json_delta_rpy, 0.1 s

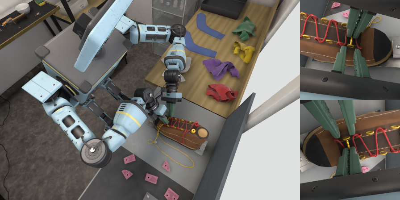R 533 -17 105, 58 1 -81, 81 1 58, 3. L 535 33 100, 40 -73 -55, -81 -1 -59, 17. Base. Camera 652 -301 876, -29 40 -87, 84 54 -4

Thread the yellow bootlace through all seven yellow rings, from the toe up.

{"right": {"position": {"x": -0.4, "y": 3.2, "z": 0.1}, "rotation": {"roll": 0.0, "pitch": -0.3, "yaw": -0.2}, "grip": 0.00}}
